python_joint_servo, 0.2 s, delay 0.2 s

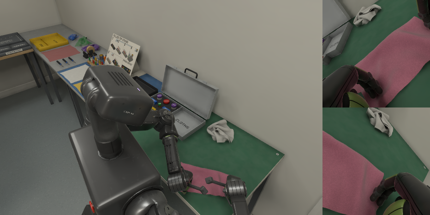R joints 39 39 -62 104 -143 57 -156, 467 -100 15, 0 -1 -100, 81 58 0, 29, tips 15 25 125, 24 69 125, 6 69 125, -10 40 66, -22 39 60. L joints 65 6 -111 113 40 -112 150, 316 20 15, 0 1 -100, -79 -61 -1, 29, tips 15 -24 124, 24 -68 125, 6 -69 125, -10 -40 66, -21 -39 60. Torso joints 455. Base. Camera -51 -407 937, 39 68 -62, 86 -52 -2
right.servo_j([0.674, 0.674, -1.078, 1.823, -2.499, 0.993, -2.725])
right.gripper.move(0.029)
right.move_thumb(0.015, 0.025, 0.125)
right.move_index(0.024, 0.069, 0.125)
right.move_middle(0.006, 0.069, 0.125)
right.move_ring(-0.010, 0.040, 0.066)
right.move_little(-0.022, 0.039, 0.060)
left.servo_j([1.139, 0.108, -1.941, 1.967, 0.693, -1.963, 2.614])
left.gripper.move(0.029)
left.move_thumb(0.015, -0.024, 0.124)
left.move_index(0.024, -0.068, 0.125)
left.move_middle(0.006, -0.069, 0.125)
left.move_ring(-0.010, -0.040, 0.066)
left.move_little(-0.021, -0.039, 0.060)
torso.move(0.455)
base.move(0.000, 0.000, 0.000)

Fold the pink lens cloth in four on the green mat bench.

right.servo_j([0.673, 0.673, -1.081, 1.819, -2.498, 0.996, -2.727])
right.gripper.move(0.016)
right.move_thumb(0.015, 0.033, 0.125)
right.move_index(0.024, 0.063, 0.125)
right.move_middle(0.006, 0.062, 0.125)
right.move_little(-0.021, 0.039, 0.060)
left.servo_j([1.137, 0.108, -1.942, 1.966, 0.693, -1.958, 2.612])
left.gripper.move(0.016)
left.move_thumb(0.015, -0.031, 0.124)
left.move_index(0.023, -0.061, 0.126)
left.move_middle(0.007, -0.062, 0.125)
left.move_little(-0.021, -0.040, 0.060)
